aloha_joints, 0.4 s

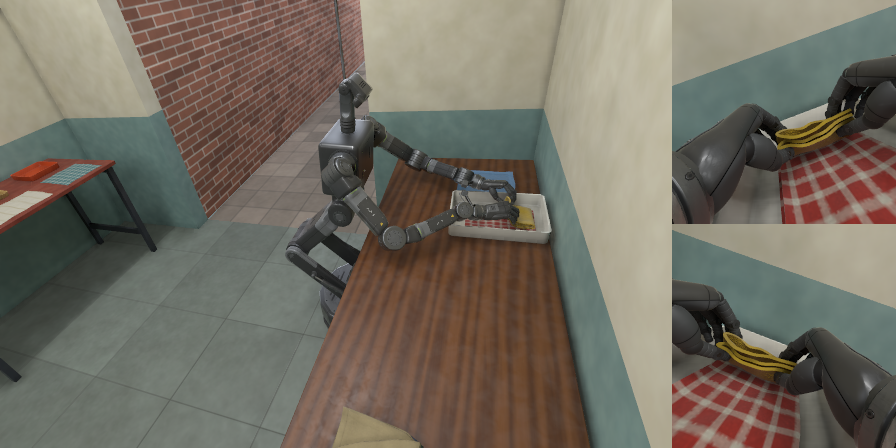R joints 46 18 -47 78 -5 -27 64, 689 -41 56, 57 40 -71, 78 0 63, 7, tips 15 36 125, 22 58 127, 4 59 127, -12 50 121, -28 52 109. L joints 48 22 -51 80 -8 -27 72, 686 56 56, 58 -39 -71, -78 0 -63, 7, tips 16 -37 124, 21 -60 126, 4 -58 125, -12 -52 122, -28 -54 109. Torso joints 250. Base. Camera 508 -1388 986, -33 75 -58, 94 31 -13
[0.834, 0.381, -0.889, 1.393, -0.132, -0.477, 1.254, 0.07, 0.016, -0.037, 0.124, 0.021, -0.060, 0.126, 0.004, -0.058, 0.125, -0.012, -0.052, 0.122, -0.028, -0.054, 0.109, 0.805, 0.315, -0.814, 1.365, -0.089, -0.464, 1.125, 0.08, 0.015, 0.036, 0.125, 0.022, 0.058, 0.127, 0.004, 0.059, 0.127, -0.012, 0.050, 0.121, -0.028, 0.052, 0.109, 0.250, 0.000, 0.000, 0.000]

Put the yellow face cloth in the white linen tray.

[0.832, 0.382, -0.888, 1.392, -0.134, -0.468, 1.254, 0.13, 0.015, -0.033, 0.124, 0.021, -0.061, 0.125, 0.004, -0.061, 0.125, -0.012, -0.061, 0.122, -0.028, -0.062, 0.109, 0.805, 0.310, -0.813, 1.357, -0.092, -0.459, 1.125, 0.15, 0.015, 0.032, 0.125, 0.021, 0.061, 0.125, 0.004, 0.061, 0.125, -0.012, 0.060, 0.122, -0.028, 0.062, 0.109, 0.250, 0.000, 0.000, 0.000]
